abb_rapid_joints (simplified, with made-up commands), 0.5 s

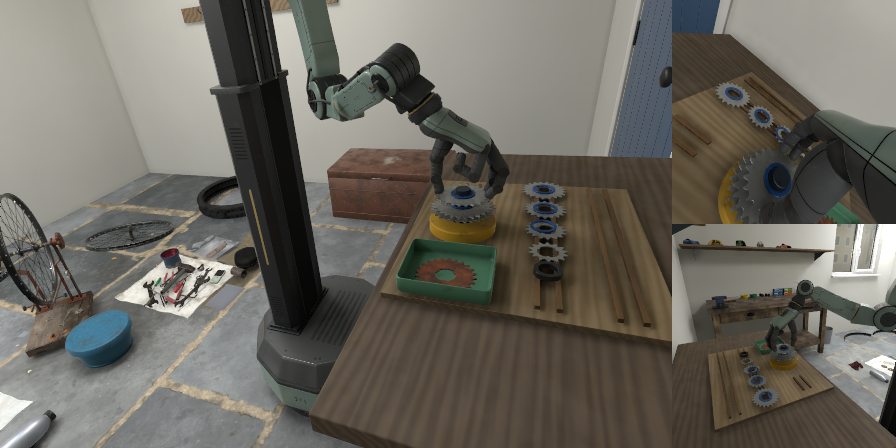R joints 45 12 100 27 -86 -43, 521 -291 954, 0 0 -100, 100 5 0, 76, tips 20 9 149, 31 103 150, 7 105 150, -13 52 68. Torso joints 766. Base. Camera 598 -1046 1298, -38 79 -48, 92 37 -12
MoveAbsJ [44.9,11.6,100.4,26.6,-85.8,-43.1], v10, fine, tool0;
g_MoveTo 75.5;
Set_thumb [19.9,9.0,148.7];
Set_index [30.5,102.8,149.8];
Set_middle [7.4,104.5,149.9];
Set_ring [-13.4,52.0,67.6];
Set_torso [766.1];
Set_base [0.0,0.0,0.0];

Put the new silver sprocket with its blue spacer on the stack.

MoveAbsJ [44.9,11.3,99.1,26.7,-84.2,-44.0], v20, fine, tool0;
g_MoveTo 60.8;
Set_thumb [20.6,26.7,147.7];
Set_index [29.7,96.1,149.7];
Set_middle [7.7,95.9,148.8];
Set_ring [-13.4,51.5,67.5];
